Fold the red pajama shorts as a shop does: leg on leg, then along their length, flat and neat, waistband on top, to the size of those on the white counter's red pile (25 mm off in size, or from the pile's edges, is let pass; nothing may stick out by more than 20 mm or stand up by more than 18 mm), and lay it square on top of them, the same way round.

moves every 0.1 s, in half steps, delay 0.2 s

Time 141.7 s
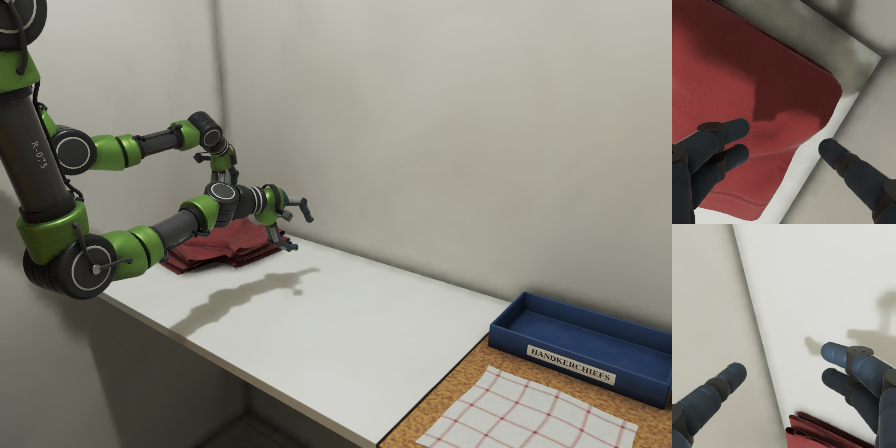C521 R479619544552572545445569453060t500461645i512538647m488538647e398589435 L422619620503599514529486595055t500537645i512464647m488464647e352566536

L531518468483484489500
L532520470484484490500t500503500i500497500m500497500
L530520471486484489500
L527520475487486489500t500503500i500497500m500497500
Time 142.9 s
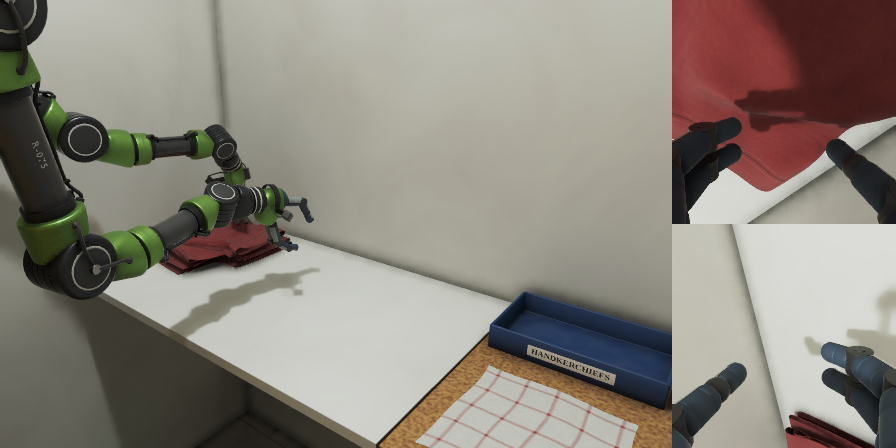C521 R479619544552572545445569453060t500461645i512538647m488538647e398589435 L436630608518598496506503600068t500543645i512458647m488458647e360559538

L503518496
L500518496501496497500
L501516497
L498516496501498497500t500501500
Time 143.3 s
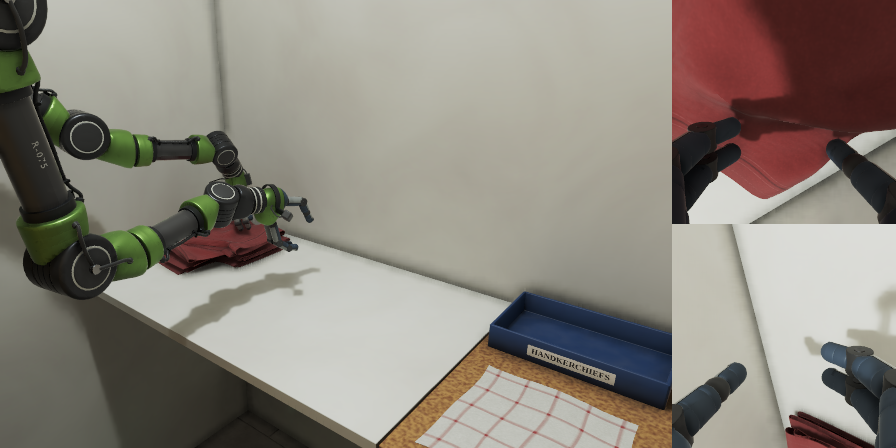C521 R479619544552572545445569453060t500461645i512538647m488538647e398589435 L437634608519598496503503600068t500543645i512458647m488458647e361558538

L499512498501498497500
L495508498
L494504501501502502500
L488500504502504504500
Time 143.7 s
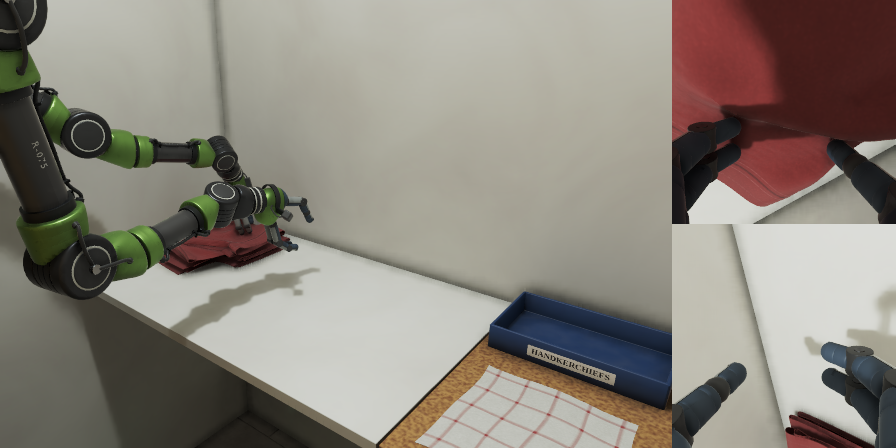C521 R479619544552572545445569453060t500461645i512538647m488538647e398589435 L437637608520598497502503600069t500544645i512458647m488458647e361557538

L488498506501508506500
L484498508501510506500t500499500i500501500m500501500
L482498509502512508500
L480498510502512508500t500497500i500502500m500502500
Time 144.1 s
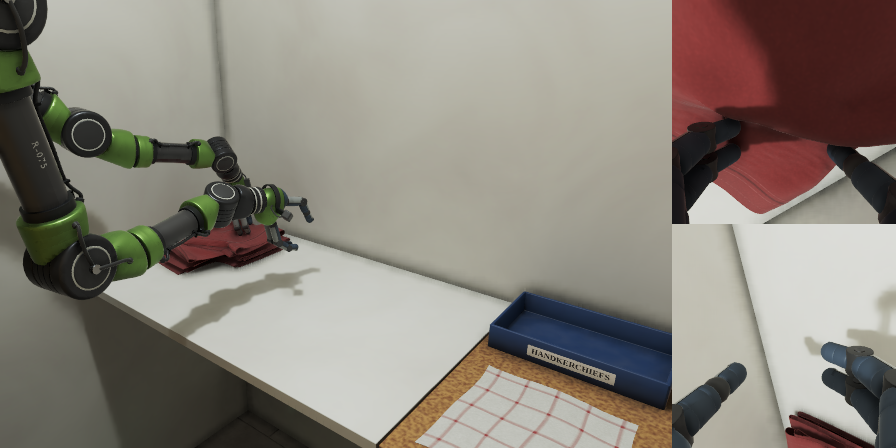C521 R479619544552572545445569453060t500461645i512538647m488538647e398589435 L436637609518598497504502600069t500544645i512457647m488458647e361556539

L480496510503512510500t500493500i500505500m500505500
L479496511503512510500t500489499i500509499m500509499
L479498511503514510500t500492499m500507499
L480498510502512508500i500506500m500506500
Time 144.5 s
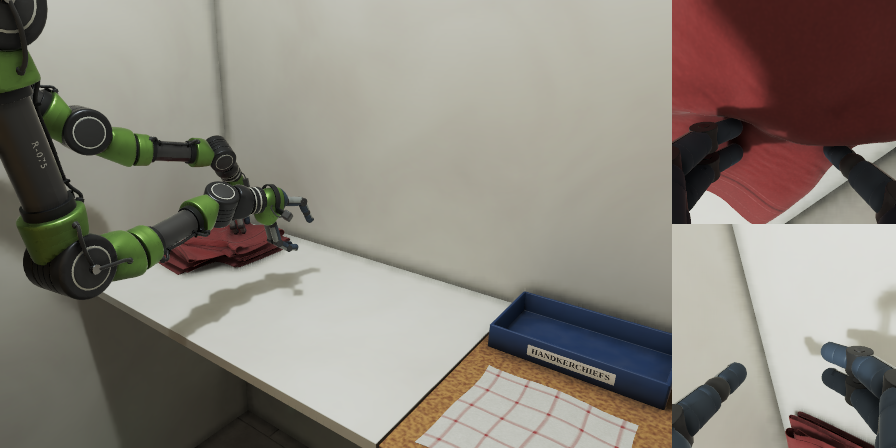C521 R479619544552572545445569453060t500461645i512538647m488538647e398589435 L433637610514599497510502599064t500541646i512459647m488460647e361556540

L482498509504512507500t500497500i500504500m500504500
L485498506503508505500t500498500
Li500502500
Li500502500
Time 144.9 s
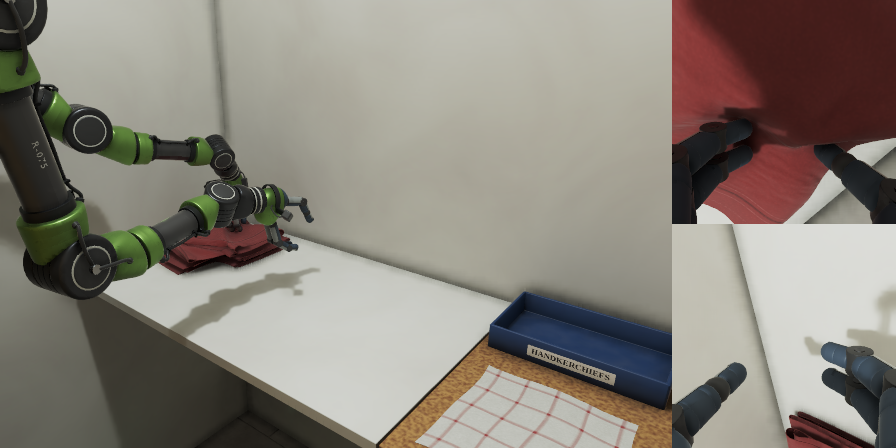C521 R479619544552572545445569453060t500461645i512538647m488538647e398589435 L430637613508600498518501598047t500532645i512467646m488468646e361555541

hold
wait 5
R492500511500498500500t500505500i500495500m500495500
R483502524t500512500i500488500m500488500 Lt500501500
R476504537500494500500t500512500i500488500m500488500 Lt500501501
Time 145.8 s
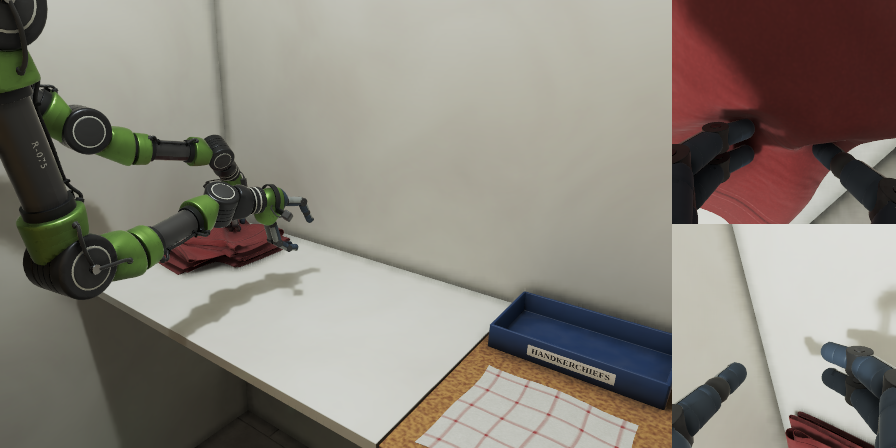C521 R479619544552572545445569453060t500461645i512538647m488538647e398589435 L429637613507600498519501598046t500532645i512468646m488469646e360555541

R471506544500494500500t500511500i500489500m500488500 L497498499
R467506550500492500500t500508498i500493499m500493499
R466506556500492500500t500503500i500497500m500497500
R463508559498490501500t500508498i500493498m500494498
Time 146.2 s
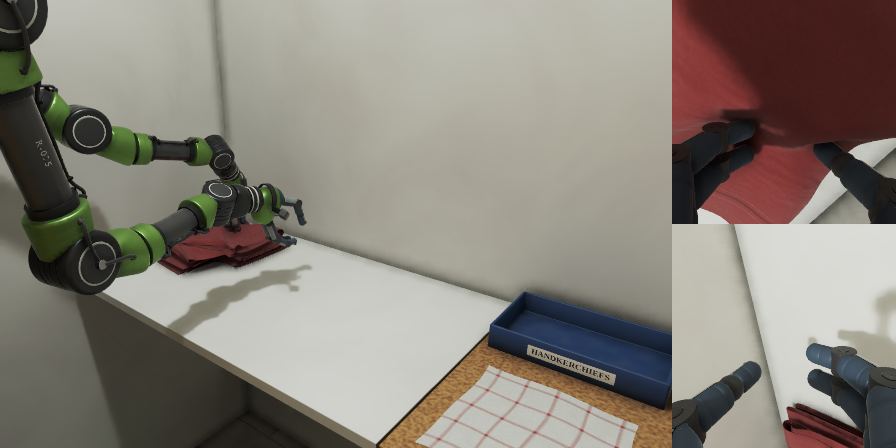C521 R475620551551572546447569451034t500474645i512525647m488525647e399588438 L430637613507600498519501598047t500533645i512468646m488469646e360555541

R461508565498488501500t500517494i500486496m500486496
R460508568500488500500t500503499i500497499m500497499
R459510568501488502500t500494503i500504502m500504502
R459512568501488502500
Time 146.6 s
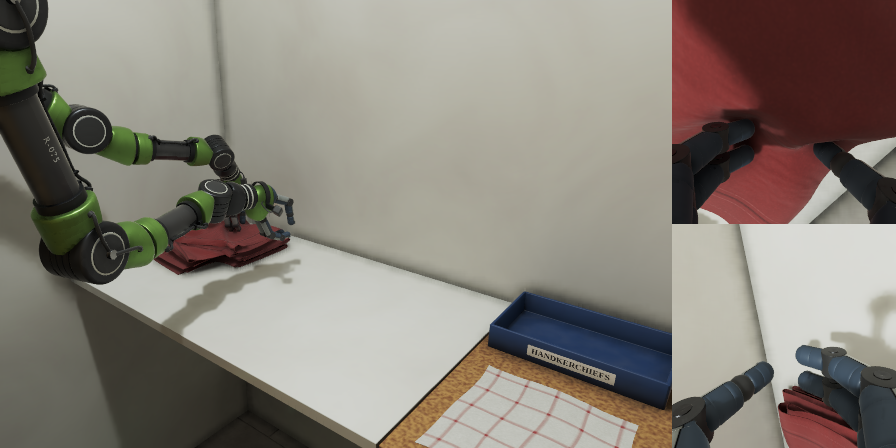C521 R470621559549573548449569448018t500483643i512518645m488518645e400587444 L430637613507600498519501598047t500533646i512468646m488469646e361555541

R458510571501488502500t500494502
R458512571498488501500i500502500
R460512570498488501500
R463512568500490500500
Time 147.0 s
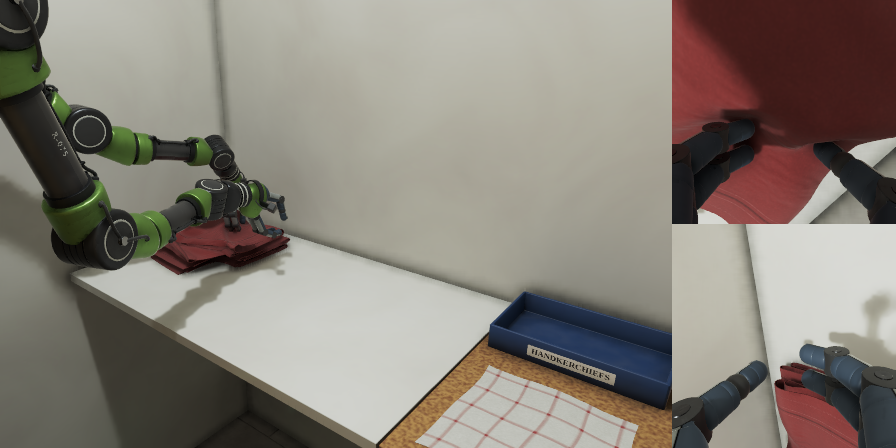C521 R463623573544573552452568445027t500478646i512521647m488521647e401585451 L430637613507600498519501598047t500533646i512468646m488469646e361555541

R464512566500490500500
R467510562
R468510557500494500500
R473512552
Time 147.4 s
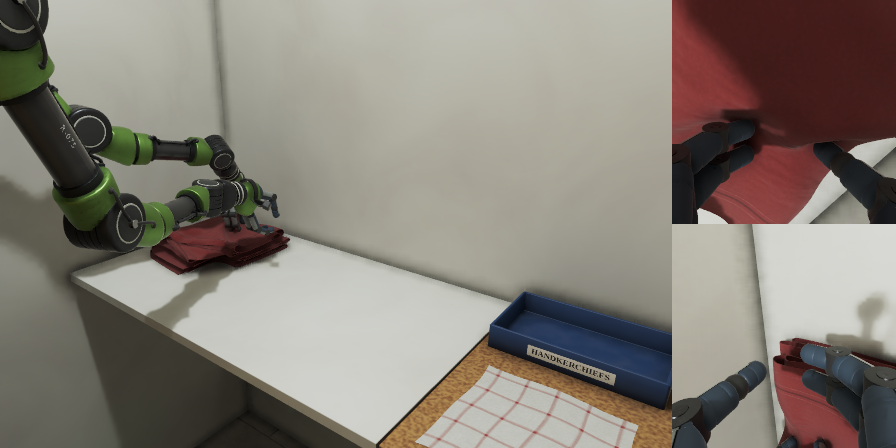C521 R457626584541573554456568442028t500477645i512522646m488522647e402581461 L430637613507600498519501598047t500533646i512468646m488469646e360555541

R477512548
R481512541
R484512535
R487514527
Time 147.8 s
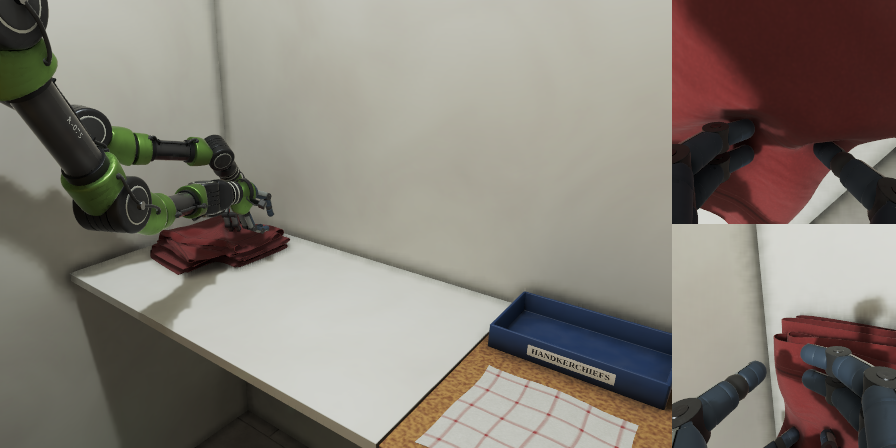C521 R453628592541573555457568441028t500477645i512522646m488522647e403576470 L429637613507600498519501598047t500533646i512468646m488469646e360555541

R489514522
R493514513
R495514507
R496514502
